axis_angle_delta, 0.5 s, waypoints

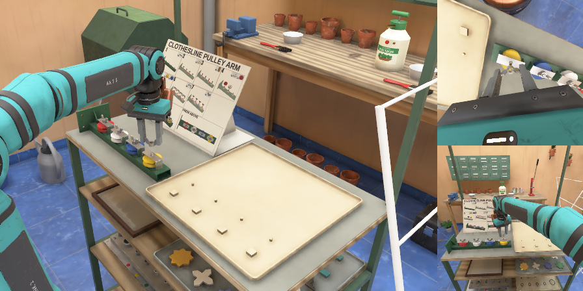R 450 235 108, 0 0 -100, -60 80 -1, 39. Camera -21 -685 667, 53 69 -49, 80 -61 2

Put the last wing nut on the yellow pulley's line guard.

position: 0.0 0.0 -0.7; rotation: 0.98 0.12 0.13 0.2; gripper: 2.8
